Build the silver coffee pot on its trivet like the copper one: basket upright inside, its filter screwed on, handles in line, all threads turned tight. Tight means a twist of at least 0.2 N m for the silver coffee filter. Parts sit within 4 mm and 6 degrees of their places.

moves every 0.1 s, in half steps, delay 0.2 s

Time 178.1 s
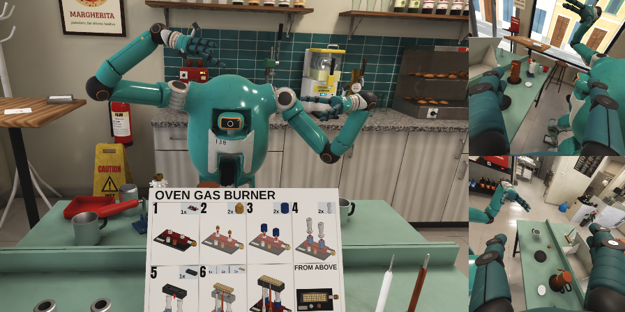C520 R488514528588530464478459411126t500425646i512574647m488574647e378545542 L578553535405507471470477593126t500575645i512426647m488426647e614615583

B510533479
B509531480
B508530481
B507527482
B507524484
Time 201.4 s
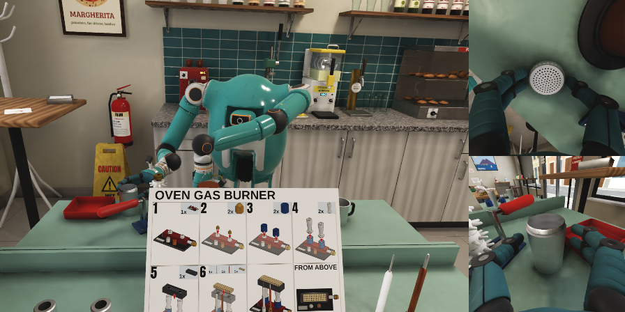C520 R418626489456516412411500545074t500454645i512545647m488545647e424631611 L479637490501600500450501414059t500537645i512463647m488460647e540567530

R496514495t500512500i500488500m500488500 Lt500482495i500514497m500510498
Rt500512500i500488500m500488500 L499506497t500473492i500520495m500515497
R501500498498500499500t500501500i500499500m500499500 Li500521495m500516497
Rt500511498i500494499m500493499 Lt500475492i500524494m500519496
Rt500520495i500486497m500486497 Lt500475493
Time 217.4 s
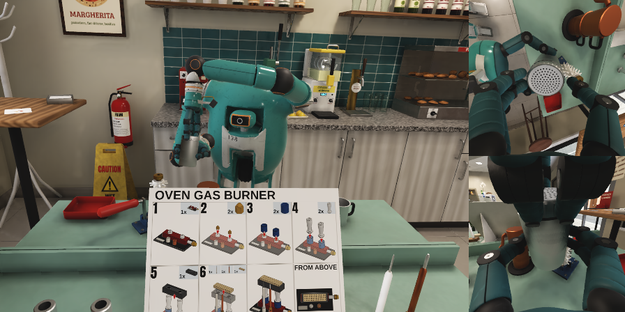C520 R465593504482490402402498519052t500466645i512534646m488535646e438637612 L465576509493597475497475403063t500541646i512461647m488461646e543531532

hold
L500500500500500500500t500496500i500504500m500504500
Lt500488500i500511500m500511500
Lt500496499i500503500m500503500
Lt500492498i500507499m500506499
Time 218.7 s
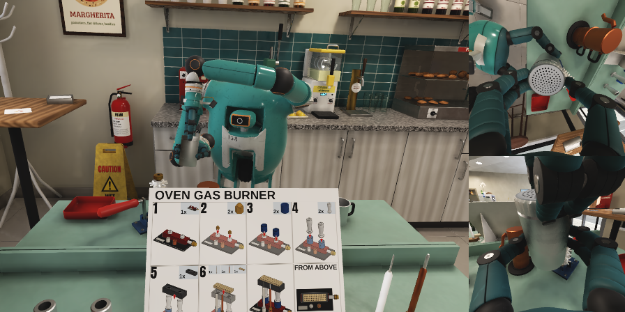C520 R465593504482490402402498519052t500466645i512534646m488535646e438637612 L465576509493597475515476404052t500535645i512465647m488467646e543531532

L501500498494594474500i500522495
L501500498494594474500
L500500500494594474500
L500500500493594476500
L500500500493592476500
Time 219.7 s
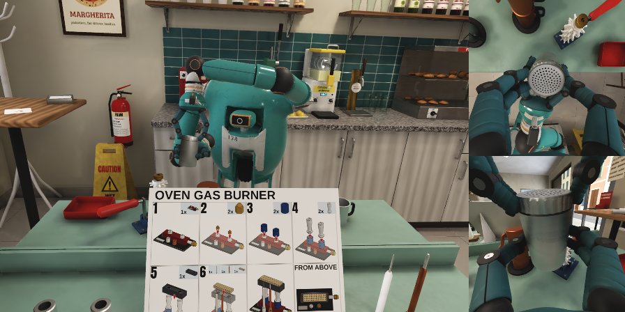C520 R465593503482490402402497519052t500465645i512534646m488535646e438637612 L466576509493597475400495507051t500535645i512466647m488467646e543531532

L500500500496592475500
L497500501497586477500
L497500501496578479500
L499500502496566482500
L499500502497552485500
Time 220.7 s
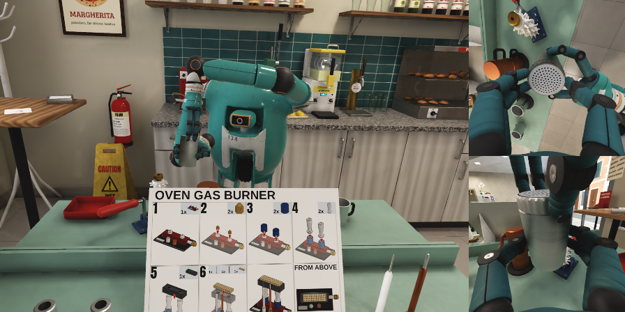C520 R465593504481490402402498519052t500466645i512535646m488535646e439637612 L466577509493597475478523595051t500535645i512465647m488468646e544531532

R503496499t500506499i500495499m500494499 L499496502
R504494500t500499500i500501500m500501500 L499492502
R502494501t500498500i500502500m500502500
Rt500497500i500503500m500503500
R500500500t500496500i500504500m500504500
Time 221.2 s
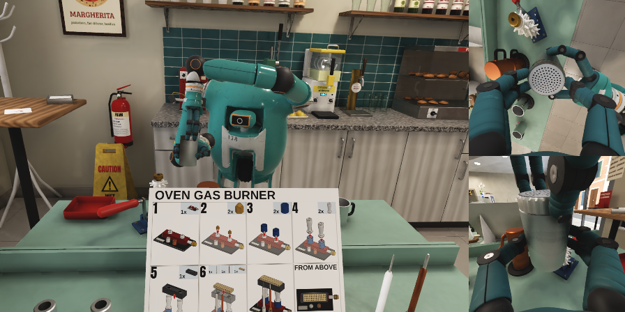C520 R465592504481490402402498519054t500465645i512536646m488536646e439637612 L466576509493597475479523595051t500535645i512465647m488468646e543530532

Rt500488500i500512500m500511500
R503504504t500487500i500513500m500513500 L501500498
R502510513i500509500m500509500 L500500496
R504510530t500495500 L500484488
R507506545e503504540 L500468479500498500500
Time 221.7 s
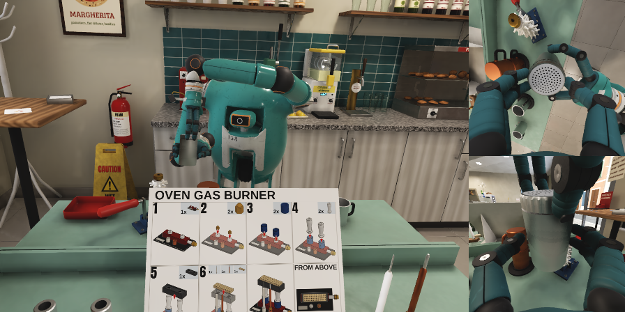C520 R465592504482490402402498519075t500454645i512546647m488546646e438637612 L465576509493597475479523595051t500535645i512465647m488468646e543530532

R507504545e501502539 L508462473502492501500
R507504536e503502536 L521468466502486501500
R505502519e504502521 L537478459502480501500
R502502505e502500505 L549488456503474502500
L559498455505468503500
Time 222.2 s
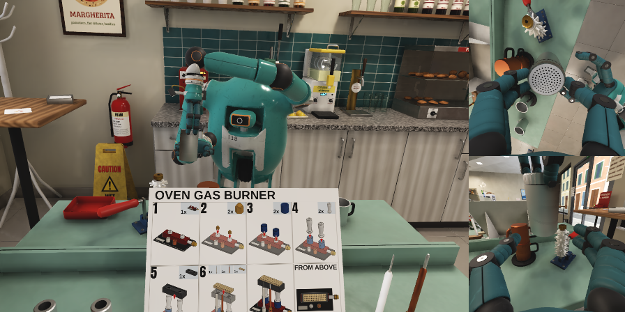C520 R467594514482490402402498519084t500449645i512550647m488550646e439638622 L467569503494597476474522594051t500535645i512465647m488468646e542527533

L566498455504464505500
R500498500 L566498455504464505500
L568500456507464504500
L569502458507464504500
L569506463505464503500
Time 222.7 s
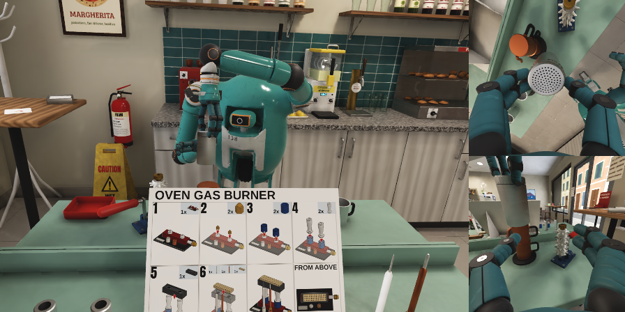C520 R467594515482490402402498519084t500449645i512550647m488550646e439638623 L483567490498598479446517583051t500535645i512465647m488468646e552527529

L566512475505466503500
L568518485505466503500e554518484
L569524495505464503500
L569528504505464503500
L569532511507466504500
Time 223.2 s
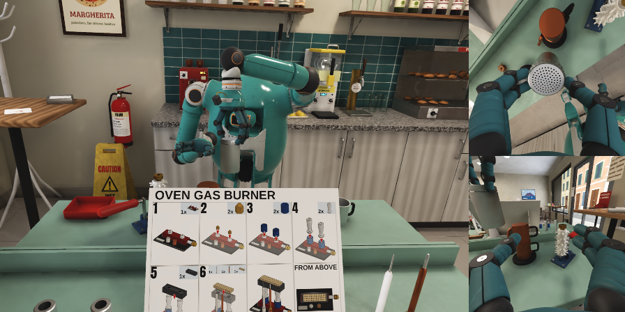C520 R467594515482490402402498519084t500449645i512550647m488550646e439638623 L502570481501599485421510561051t500535645i512465647m488468646e566530525

L569534516507466504500
L570536518505464503500
L570536518505464503500
L570536518507464504500
L568534517507466504500
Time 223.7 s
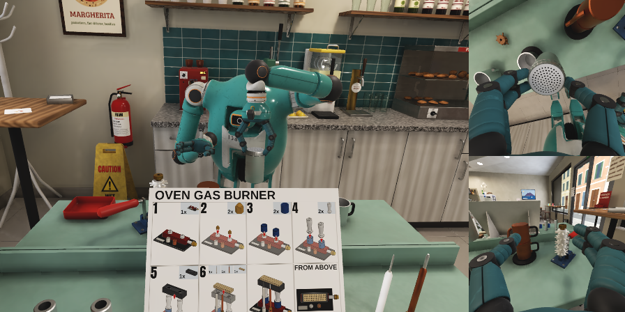C520 R467594515482490402402498519084t500449645i512550647m488550646e439638623 L522579484502600490405505531051t500535645i512465647m488468646e586536523

L560530515505472503500
L544522511503478502500
L524512506502488501500
L507504504502496501500
hold
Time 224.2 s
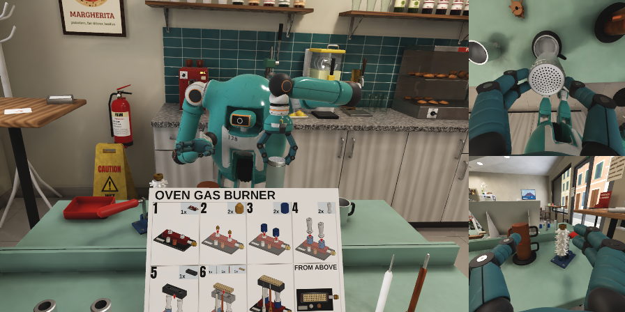C520 R467594515482490402402498519084t500449645i512550647m488550646e439638623 L539587488501600496400501502051t500535645i512465647m488468646e603540526

hold
hold
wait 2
L499502481499500497500
L495504463
L494510458499500497500
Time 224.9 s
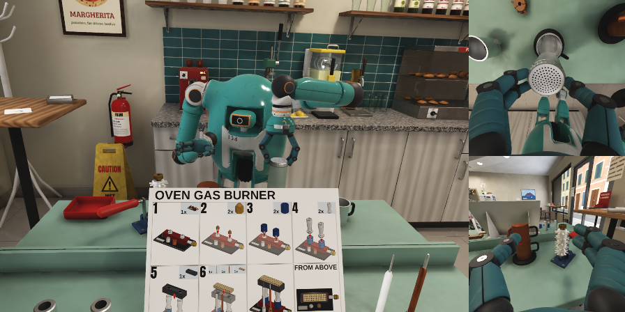C520 R467594515482490402402498519084t500449645i512550647m488550646e439639623 L540588489501600496400501500051t500535645i512465647m488468646e604541526

L496518461499500497500
L497522476
L499520490
L501516498
L500512500
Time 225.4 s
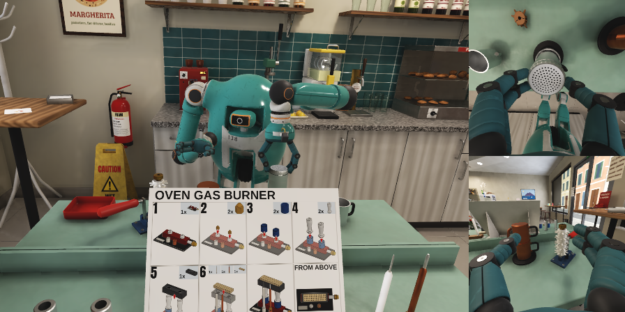C520 R467594515482490402402498519084t500449645i512550647m488550646e439639623 L538592479503600497400503500051t500535645i512465647m488468646e598543524

L500506500
hold
L500500500
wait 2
L500506500
L500514500
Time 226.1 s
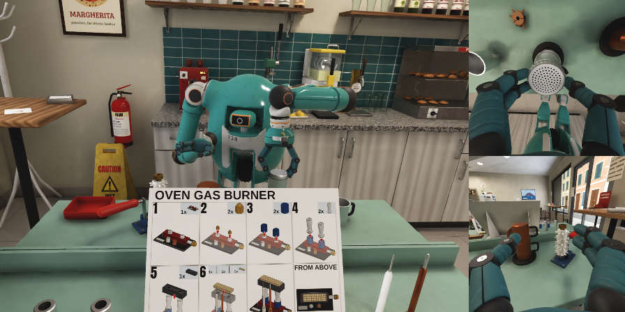C520 R467594515482490402402498519084t500449645i512550647m488550646e439639623 L538595479503600496400503500051t500535645i512465647m488468646e598544524

L500528500
L500540500
L500550500
L501552503
L501544503
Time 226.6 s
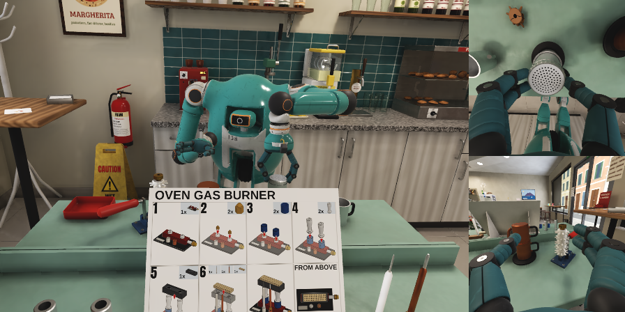C520 R467594515482490402402498519084t500449645i512550647m488550646e439639623 L538601479503600496400503500051t500535645i512465647m488468646e598547523

L500532500t500481496i500517497m500515497
L498520499t500493499i500506499m500505499
L500512500t500501500i500499500m500499500
L500506500t500502500i500498500m500498500
Lt500503500i500497500m500497500
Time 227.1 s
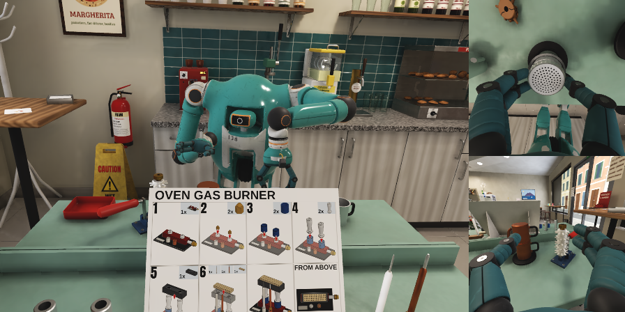C520 R467594515482490402402498519084t500449645i512550647m488550646e439639623 L538611479503600496400503500052t500535645i512465647m488467646e599552523

Lt500504500i500496500m500496500
Lt500512500i500488500m500487500
hold
Li500492500
Li500497500m500496500
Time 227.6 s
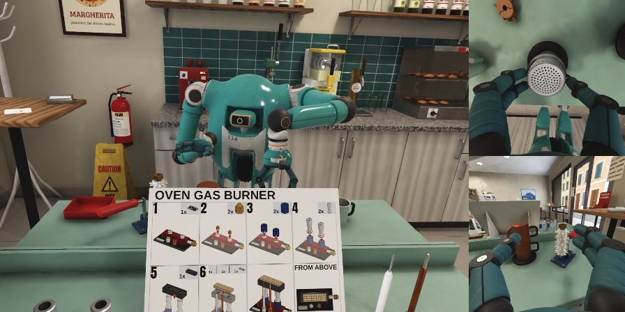C520 R467594515482490402402498519084t500449645i512550647m488550646e439639623 L538612479503600496400503500065t500541645i512459647m488461646e599553523

L500498500m500498500
L500486500
L502472501
L505458503498496499500
L511448504497488496500
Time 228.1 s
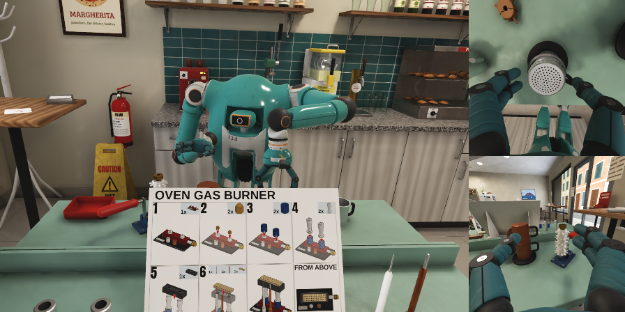C520 R467594515482490402402498519084t500449645i512550647m488550646e439639623 L538611479503600496400503500081t500549645i512451647m488452646e599552523

L523448504496478495500
L537458504493470496500
L544470506491466495500
L549482507492464493500
L553490507492464493500
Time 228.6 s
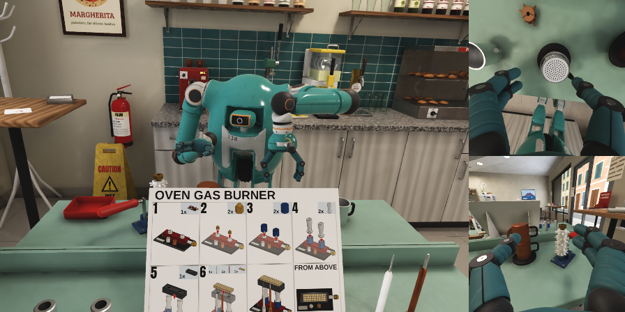C520 R467594515482490402402498519084t500449645i512550647m488550646e439638623 L544598480507600493401505485081t500549645i512451647m488452646e602545525

L556496506490464492500
L558500507490464492500
L558500507492466493500
L556500506491466495500
L556502506490464494500
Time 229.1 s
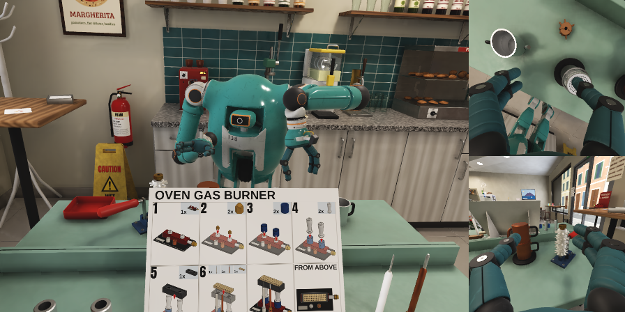C520 R467594515482490402402498519084t500449645i512550647m488550646e439639623 L559596481516598488413508451081t500549645i512451647m488452646e612542529

L556504506490464492500
L553506507492464493500e522492514
L548514504492464493500
L541522504490466492500
L537532504490466492500
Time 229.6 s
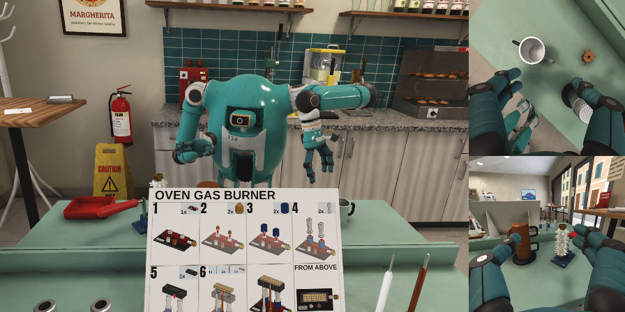C520 R467594515482490402402498519084t500449645i512550647m488550646e439639623 L575596483526596487435508424081t500549645i512451647m488452646e620541534

L530540503492466493500
L526548503492464493500
L522550501490466494500
L518546501491472495500
L512534502493478496500
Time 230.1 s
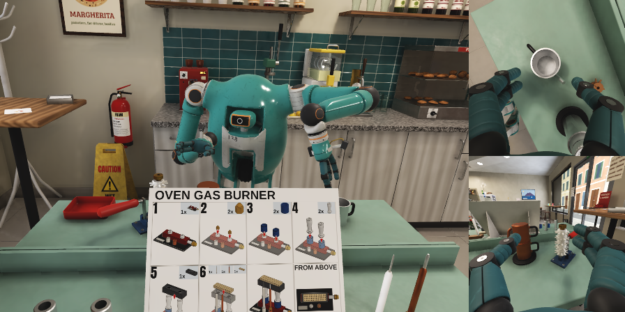C520 R467594515482490402402498519084t500449645i512550647m488550646e439639623 L584606484536593490464504407081t500549645i512451647m488452646e622545535

L506518501497488498500
L503506499
hold
L500500500500500500500
hold
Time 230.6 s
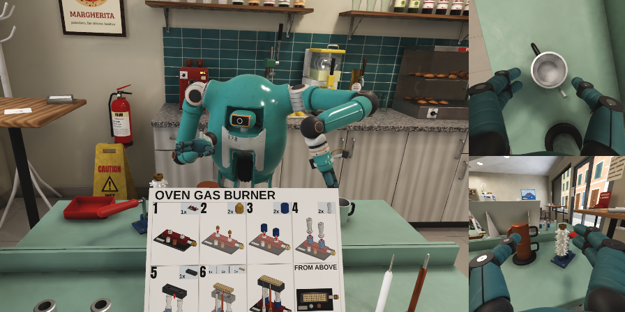C520 R467594515482490402402498519084t500449645i512550647m488550646e439639623 L587613484540591492481500402081t500549645i512451647m488452646e622549534

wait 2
L497510496
L499520493
L508534493501500498500
L519540495
L518536496
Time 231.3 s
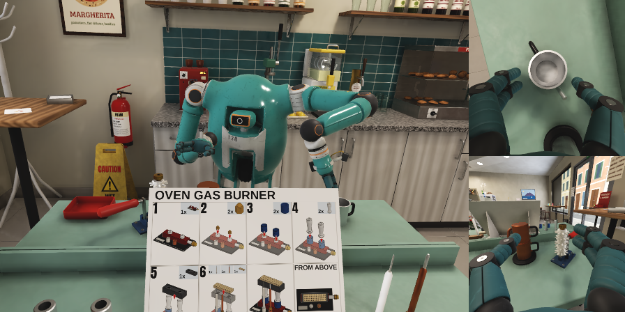C520 R467594515482490402402498519084t500449645i512550647m488550646e439639623 L587616483540591492481500402081t500549645i512451647m488452646e622550534

L515526497t500495500i500504500m500504500
L510516499t500488500i500511500m500512500
L505510498i500511500m500512500
Lt500492500i500512500m500512500
Lt500502500i500512500
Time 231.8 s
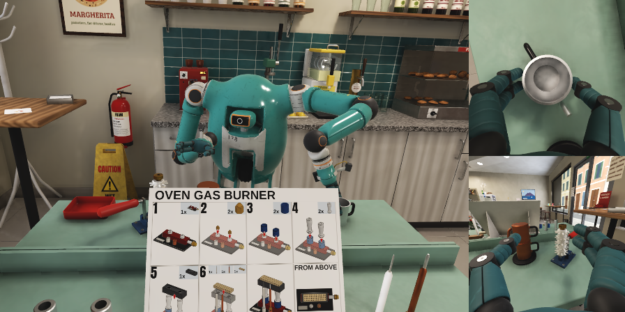C520 R467594515482490402402498519084t500449645i512550647m488550646e439639623 L591624482541591492481500402067t500542645i512457647m488458647e623553534

Lt500497500i500502500m500502500
Lt500487498i500504499m500505499
Rt500501500i500499500m500499500 L500498500t500479496i500507498m500509498
R502494497499496497500 L500490500t500480496i500511498m500512498
R503488490497490496500t500501500 L500478500t500481496i500515497m500515497
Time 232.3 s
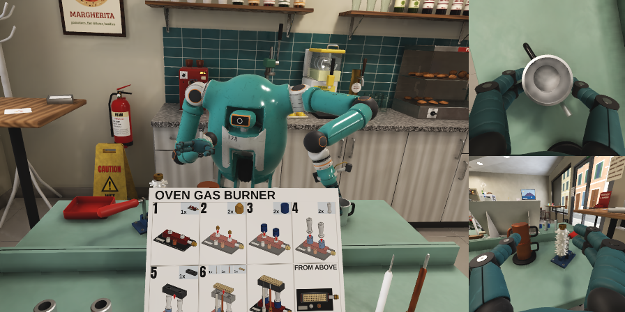C520 R467594515482490402402498519084t500449645i512550647m488550646e439639623 L591624482541591492481500402060t500539645i512462647m488463647e623554534

R505478482496482495500 L494460499500502504500i500516497m500516497
R509472475492474493500 L483448497500506512500
R512464470491470491500 L470444497501512519500m500515498
R512464470491468491500e436468460 L459448496502516526500
R514466476491468491500e436464467 L453450494501518530500
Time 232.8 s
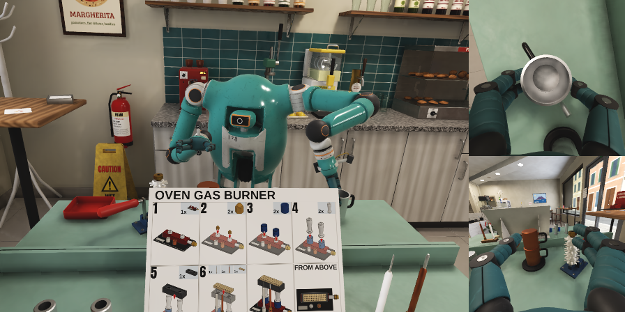C520 R469589510497486401400503503082t500450645i512549647m488549646e433636619 L589615482535593491478499403059t500538645i512462647m488463646e624550535

R513470484493468492500e445466479 L451452493501518530500
R515474494490466492500e454470493 L451452493500520532500
R515484506490466492500e467480507 L453454494500520532500
R517488519491468491500e478490520 L453452494500518532500
R520492530491468491500e479490525 L454452493500518532500
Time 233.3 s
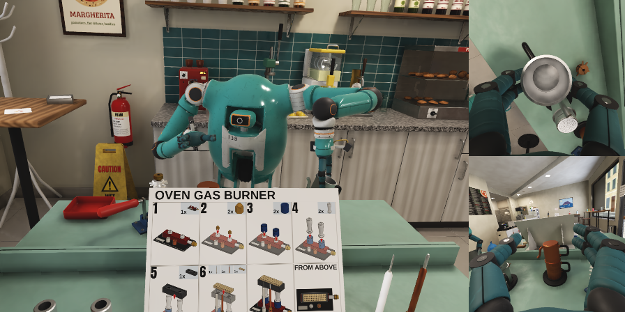C520 R474581505526476406405510471082t500450645i512549647m488549646e417628611 L575601480505599488462491408059t500538645i512462647m488463646e627545538

R520498538491468491500e481490530 L452452492500518532500
R521502544491468491500e484492532 L451456493501520530500
R521502544490468492500 L451454493501520530500
R520500543490468492500 L451452493500518532500
R518502537493472492500 L451456493500518532500
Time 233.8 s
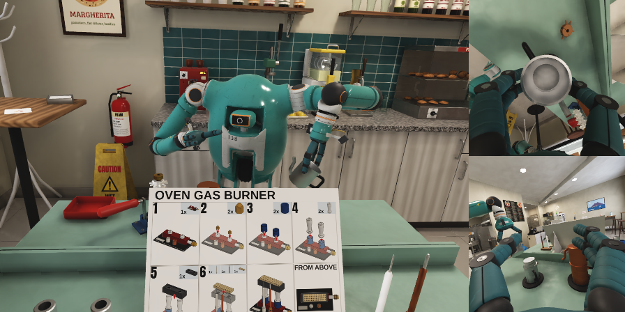C520 R480579515550466420419514443082t500450645i512549647m488549646e412625619 L561588479473596491450479416059t500538645i512462647m488463646e627545538

R514502528494480494500 L453458494499520531500
R507502516497490498500 L452462501499520531500
L449468506500518532500
R500498500500498500500 L447478514501518530500
L447484521501520530500
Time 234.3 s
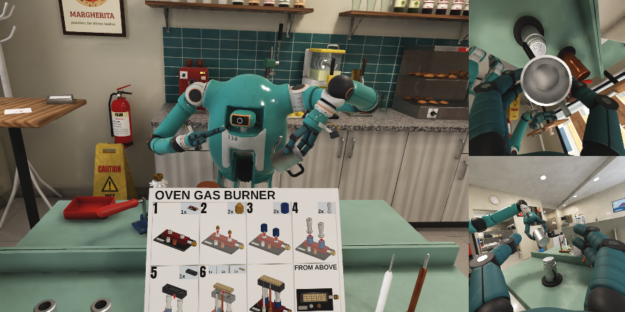C520 R484579523561459433431515429082t500450645i512549647m488549646e409623622 L547576478445583499444462426059t500538645i512462647m488463646e624547536

R500500500 L445492529500520532500
L443498532500518532500e501532498
L443502537500520532500
L442502539500520532500
L442504539500520532500
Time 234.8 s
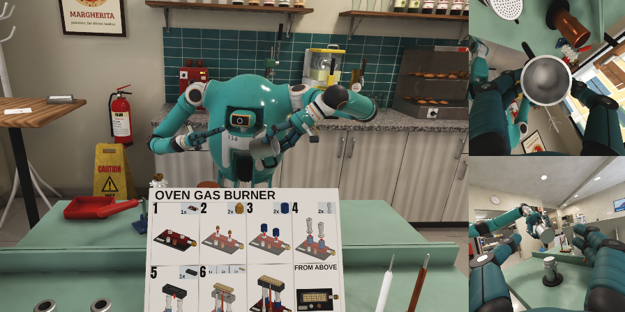C520 R484579523562459433432515428082t500450645i512549647m488549646e408622622 L531573486424564512445446436059t500538645i512462647m488463646e623554534

L442504539500520532500
L442504539503520531500
L442504539503520531500
L442504539500518532500
L442502539499518531500
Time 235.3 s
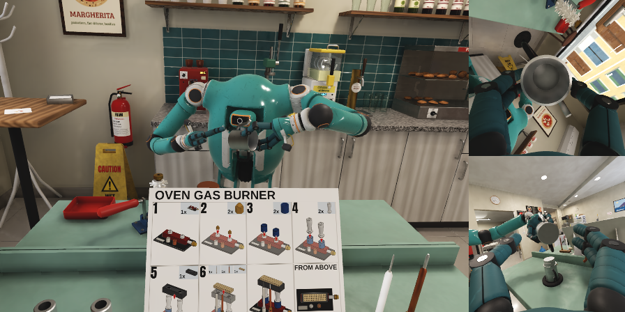C520 R484579523562459433432515428082t500450645i512549647m488549646e408622622 L515573497412538528452431445059t500538645i512462647m488463646e618568532

L451502535502516526500
L463502525502512522500
L480502512500508512500
L494500503
hold
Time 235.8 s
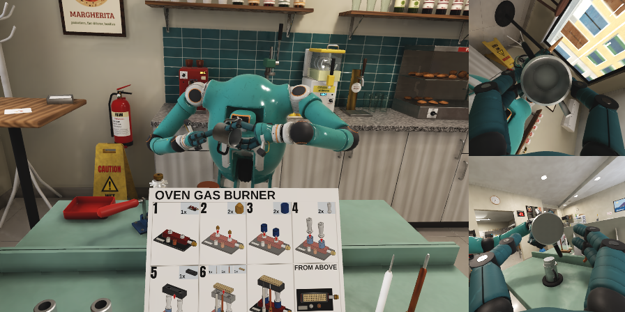C520 R484579523562459433432515428082t500450645i512549647m488549646e408622622 L503573506410516541463421450059t500538645i512462647m488463646e609582531

hold
hold
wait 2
R508504493
R515508485
R525498475
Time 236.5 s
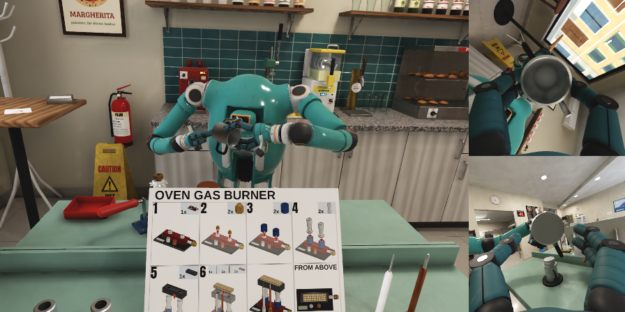C520 R484579523562459433432515428082t500450645i512549647m488549646e408622622 L502573506411516542463421451059t500538645i512462647m488463646e608582531

R529486468502500501500
R527482472
R521486479t500504500i500496500m500495500
R512492486t500511500i500488500m500487500
R507496492t500511500i500488500m500487500
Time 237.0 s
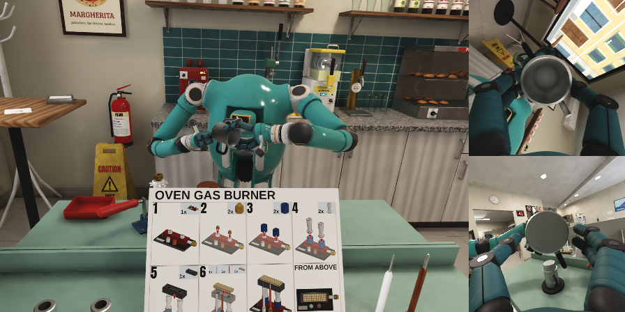C520 R491577516562460433432515428082t500450645i512549647m488549646e411624612 L502573506411516542463421451059t500538645i512462647m488463646e608582531

Rt500508500i500488500m500488500
R501498498t500508500i500488500m500489500
Rt500503500i500498500m500498500
Rt500511498i500495499m500495499
Rt500518497i500490498m500490498 Lt500486498i500511498m500512498
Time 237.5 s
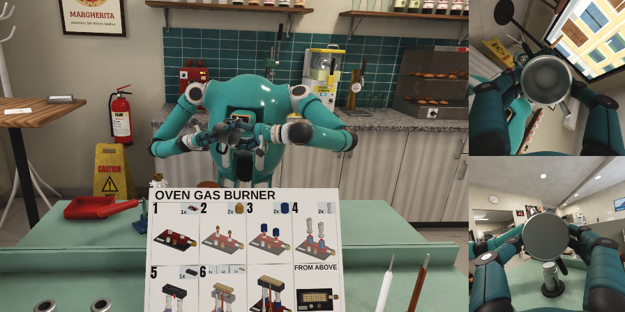C520 R492576514562460433432515428060t500459646i512536647m488536647e412624609 L502573506411516542463421451059t500538645i512462647m488463646e608582531

R500496500t500519497i500488498m500488498 L499496502t500495500i500504500m500504500
R500492500t500519497i500485498m500485498 L500494500t500501500i500499500m500499500
L500494500t500502500i500498500m500498500
Lt500503500i500497500m500497500
Lt500503500i500496500m500496500
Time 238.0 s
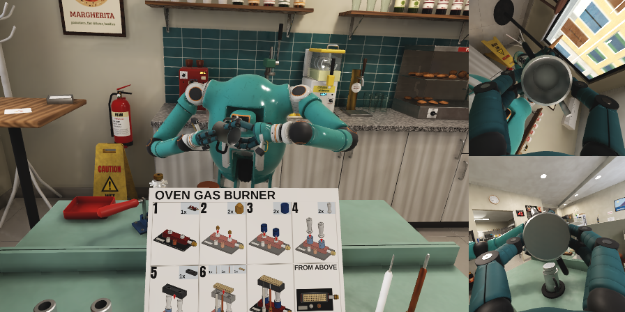C520 R492575514562460433432515428058t500461645i512537647m488537646e412623608 L502572506410516542463421451062t500540645i512461647m488461647e608582530

Lt500512500i500489500m500488500
R496502503 L500504500t500512500i500488500m500488500
R492506507 L504508497
R482504515502500501500 L514508487
R478498520503500502500 L525504480500498500500m500498500
R483494509507500508500 L540496477500494500500
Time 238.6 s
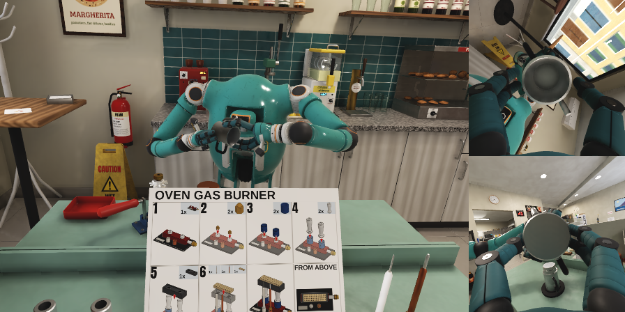C520 R491576515562460433432515428058t500461645i512537647m488536646e411623610 L503573506411516542463421451087t500552645i512449647m488449647e608582531

R495494493511500513500 L555490476500492500500
R512492475517500519500 L569482479500486500500
R522494460523500524500e456420423 L580476483500480500500
R525494455524500527500e463410413 L590470486500476500500
R528496454525500530500 L594466488500472500500
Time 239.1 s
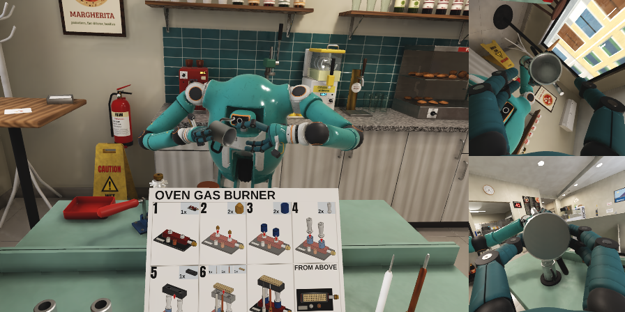C520 R489575515565473430431515430058t500461645i512537647m488536646e400612606 L515571500408516535467421449089t500554645i512447647m488447647e616581534

R527496451526502528500 L593466490500472500500
R525492450526502528500 L593462490499474502500
R527494451526500528500 L578470491502478501500
R528494454526500528500 L558478494500484500500
R531498460526500528500 L530488496500492500500
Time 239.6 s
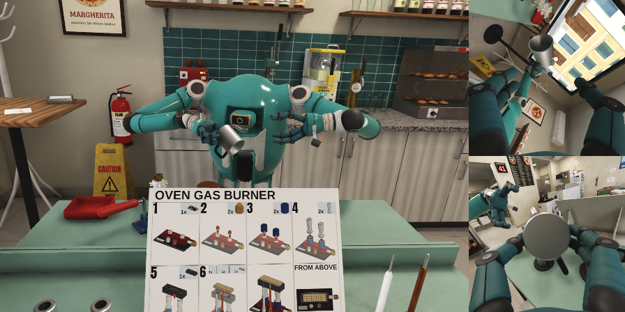C520 R497575502568508427427513433058t500461645i512537647m488536646e394585582 L540562495402516511481421442090t500554645i512447647m488447647e637574549

R534502468526500528500
R538508477526500528500
R540512486526500528500 L500500500
R544518495526500528500
R546524503524500527500
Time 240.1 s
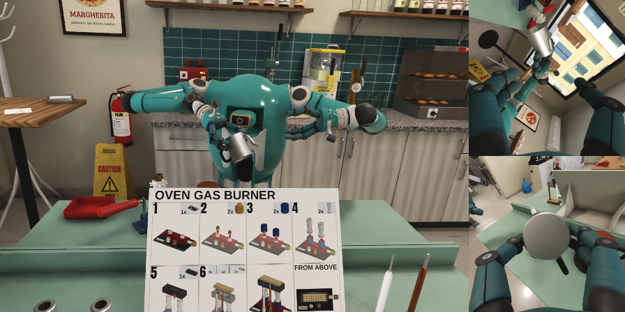C520 R505577491561543434424509436058t500461645i512537647m488536646e403559563 L548559494401516503485421440090t500554645i512447647m488447647e642571554

R547528506524500527500
R547530506526502528500
R547528506526502528500e582464459
R547528506524500527500e586468465
R540524506521500523500e577478472
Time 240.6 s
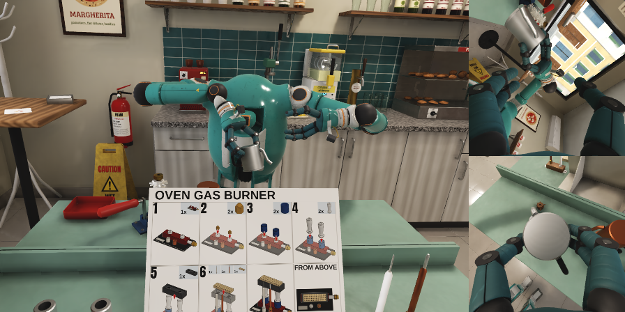C520 R517585492546572448422504438058t500461645i512537647m488536647e421549550 L548559494401516504485421440090t500554645i512447647m488447647e642571554

R531518506517500519500
R517512503510500510500
hold
hold
hold
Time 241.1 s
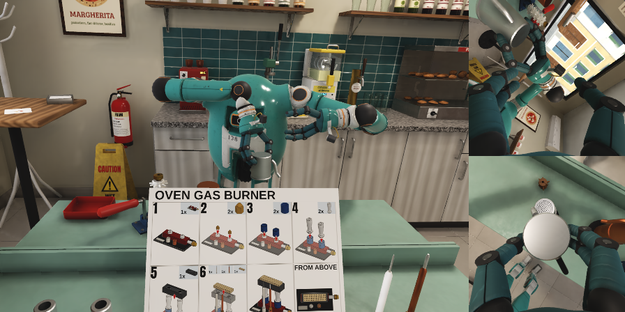C520 R526591493530588462422500438058t500461645i512537647m488536647e439544543 L548559494401516504485421440090t500554645i512447647m488447647e642571554

hold
hold
hold
R506500494
R514502483
R528504470
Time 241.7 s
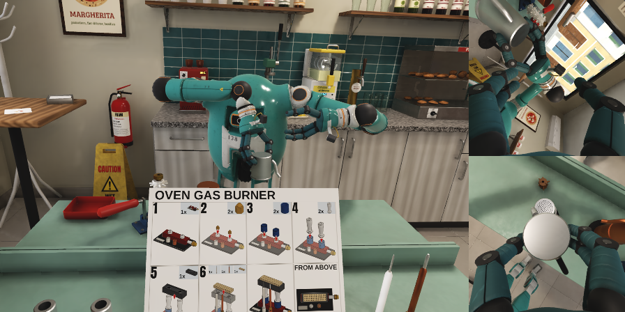C520 R526591493530587462421500438058t500461645i512537647m488536647e439544543 L548559494401516504485421440090t500554645i512447647m488447647e642571554

R538506460498500499500
R541510454
R537512459
R528516470
R519520478
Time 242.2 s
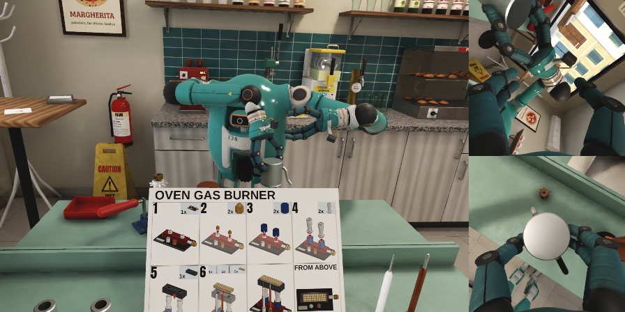C520 R535594483531587462422500438058t500461645i512537647m488536647e449546540 L548559494401516504485421440090t500554645i512447647m488447647e642571554

R511522488
R506518494
R501516498
R500512500
hold
